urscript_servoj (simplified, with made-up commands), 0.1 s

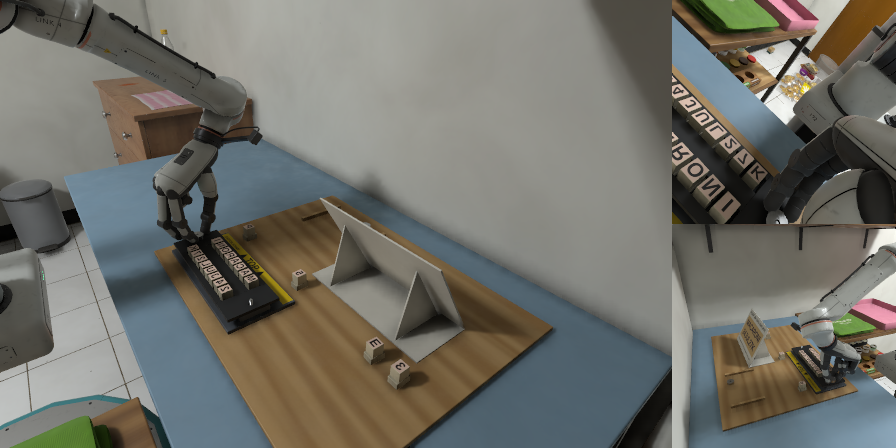R joints -5 26 98 -43 113 136, 487 -6 56, 0 -1 -100, -97 -25 0, 18, tips 19 45 176, 34 83 178, 8 85 177, -14 59 81, -31 59 73. Torso joints 424. Base. Camera 295 -808 511, 51 71 -49, 82 -58 0
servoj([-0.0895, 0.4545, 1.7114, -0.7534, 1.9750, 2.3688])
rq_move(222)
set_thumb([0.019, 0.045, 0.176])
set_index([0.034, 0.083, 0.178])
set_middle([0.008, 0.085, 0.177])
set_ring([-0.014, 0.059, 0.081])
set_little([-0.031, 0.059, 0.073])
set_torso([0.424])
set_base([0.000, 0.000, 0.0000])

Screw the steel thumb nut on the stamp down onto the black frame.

servoj([0.0203, 0.4786, 1.6753, -0.5583, 1.9911, 2.6292])
rq_move(250)
set_thumb([0.022, 0.055, 0.174])
set_index([0.033, 0.078, 0.176])
set_middle([0.008, 0.082, 0.176])
set_ring([-0.014, 0.060, 0.080])
set_little([-0.030, 0.059, 0.073])
